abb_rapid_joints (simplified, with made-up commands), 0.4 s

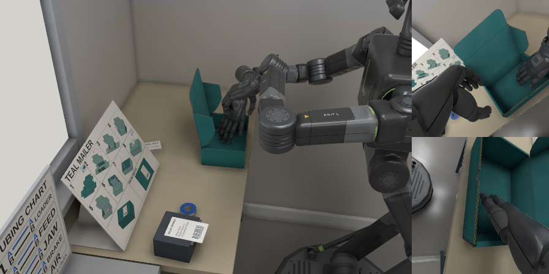R joints 35 37 -37 82 59 -80 -42, 465 -269 844, -12 -31 -94, 41 85 -33, 30, tips 55 104 75, 27 143 97, 4 155 100, -17 145 97, -39 121 88. L joints 85 16 -86 105 50 -83 84, 452 -56 1064, -1 -10 -99, -99 14 0, 49, tips 15 -15 124, 21 -79 126, 4 -79 125, -12 -81 122, -28 -84 109. Torso joints 383. Base. Camera 346 1264 1901, 14 -80 -59, -98 -17 1
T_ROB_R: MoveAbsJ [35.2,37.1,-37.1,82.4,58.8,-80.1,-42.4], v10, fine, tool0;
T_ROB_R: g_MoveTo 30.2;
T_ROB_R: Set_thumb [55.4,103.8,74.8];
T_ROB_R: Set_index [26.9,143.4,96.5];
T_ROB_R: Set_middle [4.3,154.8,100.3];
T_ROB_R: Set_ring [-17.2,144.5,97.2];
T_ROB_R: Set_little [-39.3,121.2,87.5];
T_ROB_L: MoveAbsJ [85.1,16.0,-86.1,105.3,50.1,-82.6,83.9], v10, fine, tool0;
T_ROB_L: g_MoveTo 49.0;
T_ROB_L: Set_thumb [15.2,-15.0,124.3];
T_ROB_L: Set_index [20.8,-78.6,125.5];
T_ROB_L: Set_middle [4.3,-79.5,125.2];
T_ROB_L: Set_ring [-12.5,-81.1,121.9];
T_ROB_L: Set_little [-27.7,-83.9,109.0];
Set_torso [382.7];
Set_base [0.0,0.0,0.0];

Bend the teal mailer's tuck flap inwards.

T_ROB_R: MoveAbsJ [36.7,35.2,-40.6,78.4,54.8,-82.8,-40.8], v40, fine, tool0;
T_ROB_R: g_MoveTo 15.2;
T_ROB_R: Set_thumb [55.4,104.2,75.0];
T_ROB_R: Set_middle [2.3,124.8,124.3];
T_ROB_R: Set_ring [-17.2,144.5,97.1];
T_ROB_R: Set_little [-40.0,122.5,85.5];
T_ROB_L: MoveAbsJ [88.2,7.5,-84.5,94.1,42.4,-83.9,90.8], v300, fine, tool0;
T_ROB_L: g_MoveTo 44.2;
T_ROB_L: Set_thumb [15.1,-17.7,124.3];
T_ROB_L: Set_index [20.7,-74.7,125.5];
T_ROB_L: Set_middle [4.3,-77.0,125.2];
T_ROB_L: Set_ring [-12.5,-77.1,121.9];
T_ROB_L: Set_little [-27.6,-79.6,109.0];
Set_torso [386.8];
